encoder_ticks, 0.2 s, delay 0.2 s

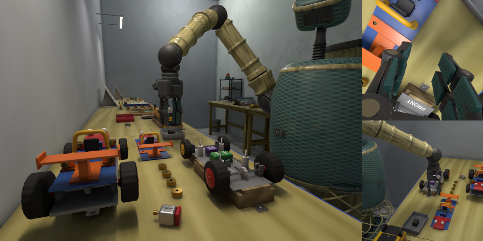R joints 149 16 36 111 -36 -57 115, 644 -44 118, 0 -1 -100, -91 -42 0, 43. Torso joints 402. Camera 758 682 246, -20 -96 -18, -98 21 0
3747,2227,2460,3311,1633,1401,3352,43,402

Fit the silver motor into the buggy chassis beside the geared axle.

3698,2152,2540,3221,1654,1366,3306,47,403
